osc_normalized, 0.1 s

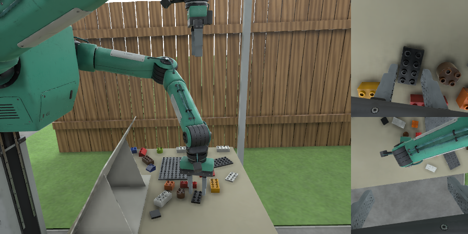R 579 6 504, 0 0 -100, 0 100 0, 110. L 575 -13 29, 0 0 -100, -97 25 0, 36. Base. Camera 512 -731 521, -1 96 -29, 100 0 -4

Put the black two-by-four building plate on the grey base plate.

[0.000, 0.000, 0.000, 0.000, 0.000, 0.000, -1.00, -0.002, 0.001, -0.015, 0.000, 0.000, 0.000, 0.35, 0.000, 0.000, 0.000]
